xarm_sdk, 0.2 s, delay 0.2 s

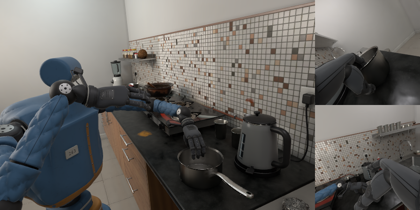R 489 -46 351, 4 83 -56, 97 10 21, 96, tips 17 -13 122, 29 106 124, 6 107 125, -18 107 121. L 649 154 56, 21 -33 -92, -50 78 -39, 43, tips 16 -17 124, 26 -77 125, 6 -77 125, -15 -77 121. Camera 839 -631 525, -38 88 -28, 92 38 -8
right.set_servo_cartesian([488.9, -46.3, 351.3, 159.5, -53.6, 112.4])
right.set_gripper_position(850)
right.move_thumb(16.8, -12.7, 121.9)
right.move_index(29.1, 105.9, 123.5)
right.move_middle(5.6, 107.0, 124.6)
right.move_ring(-18.0, 106.8, 121.1)
left.set_servo_cartesian([648.5, 154.2, 55.6, -157.1, 0.0, -147.4])
left.set_gripper_position(380)
left.move_thumb(16.5, -17.3, 123.8)
left.move_index(26.2, -76.6, 124.8)
left.move_middle(5.6, -76.8, 124.7)
left.move_ring(-15.3, -77.1, 121.0)

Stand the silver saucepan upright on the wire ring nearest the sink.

right.set_servo_cartesian([488.8, -46.4, 351.5, 159.4, -53.6, 112.5])
left.set_servo_cartesian([648.3, 154.3, 56.0, -157.2, 0.0, -147.4])
left.set_gripper_position(231)
left.move_thumb(16.5, -27.0, 123.9)
left.move_index(25.9, -68.2, 124.8)
left.move_middle(5.6, -68.3, 124.7)
left.move_ring(-15.0, -68.8, 121.1)
